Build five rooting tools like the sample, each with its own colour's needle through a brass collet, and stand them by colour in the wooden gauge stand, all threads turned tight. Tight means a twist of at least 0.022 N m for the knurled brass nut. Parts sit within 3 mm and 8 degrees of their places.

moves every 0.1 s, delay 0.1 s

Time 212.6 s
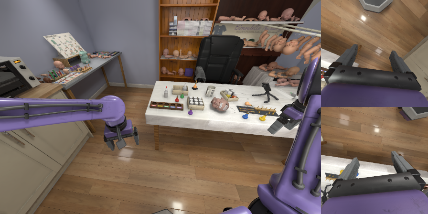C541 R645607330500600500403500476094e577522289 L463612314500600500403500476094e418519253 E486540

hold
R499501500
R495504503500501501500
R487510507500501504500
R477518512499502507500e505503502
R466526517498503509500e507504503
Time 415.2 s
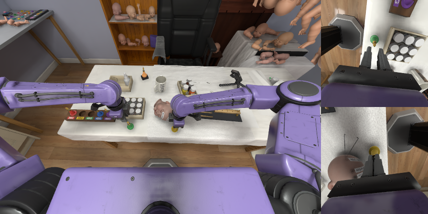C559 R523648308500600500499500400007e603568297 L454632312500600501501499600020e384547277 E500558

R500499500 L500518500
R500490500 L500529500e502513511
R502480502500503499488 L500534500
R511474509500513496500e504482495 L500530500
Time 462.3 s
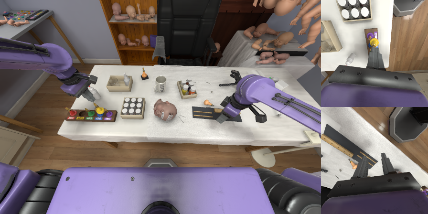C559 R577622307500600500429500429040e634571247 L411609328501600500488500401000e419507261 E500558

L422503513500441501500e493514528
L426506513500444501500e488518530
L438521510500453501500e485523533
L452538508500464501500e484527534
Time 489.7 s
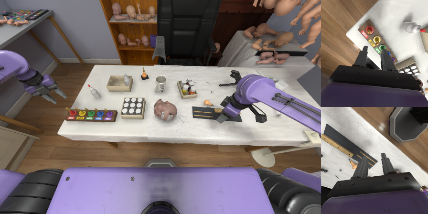C559 R577622307501600500429501429040e635571247 L367618335500600500576500565040e370556251 E500558

hold
hold
hold
hold
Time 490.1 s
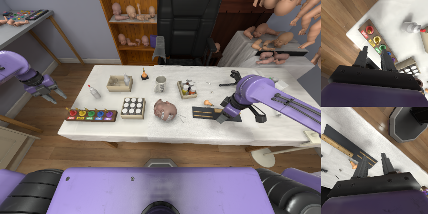C559 R577622307501600500429501429040e635571247 L367618335500600500576500565040e370556251 E500558

hold
hold
hold
hold
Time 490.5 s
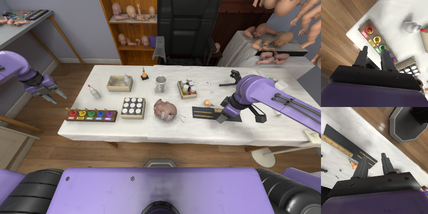C559 R577622307501600500429501429040e635571247 L367618335500600500576500565040e370556251 E500558

done
